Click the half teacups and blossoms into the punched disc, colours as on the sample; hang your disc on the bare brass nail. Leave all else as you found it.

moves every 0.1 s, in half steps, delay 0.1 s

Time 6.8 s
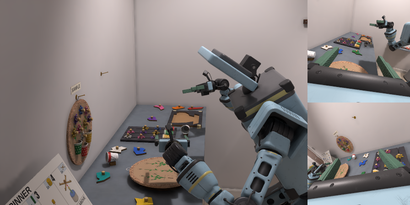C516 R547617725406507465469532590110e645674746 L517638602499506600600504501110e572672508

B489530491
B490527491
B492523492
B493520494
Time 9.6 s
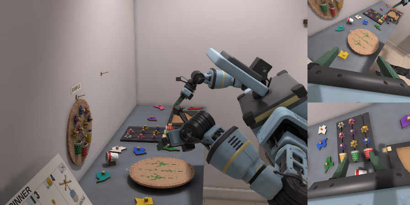C516 R528647743442581498509510599058e639612745 L516620534471557577594500535110e589628459

R479574534511506472500
R487580523508504480500e439478488
R492566512505502489500e464502495
R499544504
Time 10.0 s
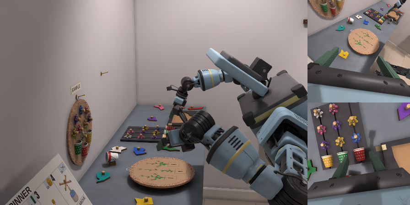C516 R524663749458591505514501599058e624599742 L516620534471557577594500535110e589628459

R500522500
hold
R500500500 L500500500
hold
R500502500
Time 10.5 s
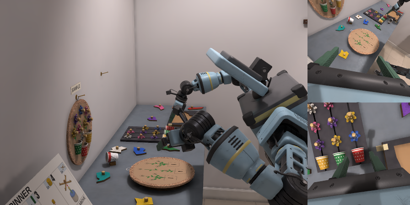C516 R524667750458591506514500599058e622600742 L516620534471557577594500535110e589628459

R499518498
R495536494
R495548494
R497552495501500498500
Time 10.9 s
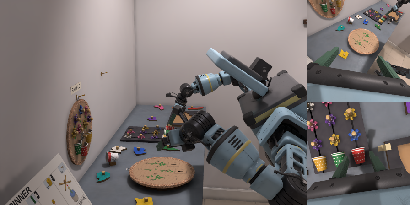C516 R523672749458591506514500599058e620601742 L516620534471557577594500535110e589628459

R501544498
R500528500
R500514500
hold
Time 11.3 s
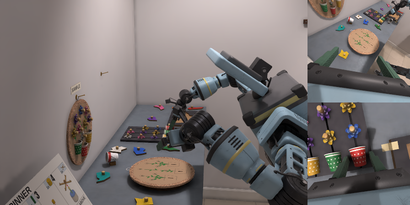C516 R523681748459591506514500599058e617602741 L516620534471557577594500535110e589628459

hold
R500498500500500500493
hold
R500500500500500500493
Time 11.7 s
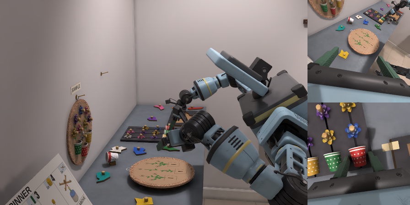C516 R523681748459591506514500599051e617602741 L516620534471557577594500535110e589628459

R500500500500500500493
R500500500500500500493
R500500500500500500493
R500500500500500500493
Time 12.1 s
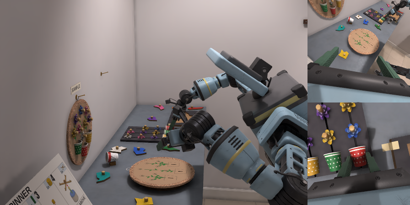C516 R523681748459591506514500599039e617602741 L516620534471557577594500535110e589628459

hold
hold
hold
R500482500500500500493
R499460498500500500504
